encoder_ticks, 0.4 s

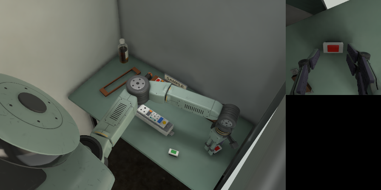R joints -18 92 90 94 88 90 32, 703 -259 39, 0 0 -100, -95 31 0, 61. Torso joints 605. Base. Camera 94 -374 1130, 45 40 -80, 65 -76 -1
1838,3091,3068,3118,3054,3075,2418,61,605,0,0,2048

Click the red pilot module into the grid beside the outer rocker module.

1838,3091,3068,3118,3054,3075,2415,30,605,0,0,2048
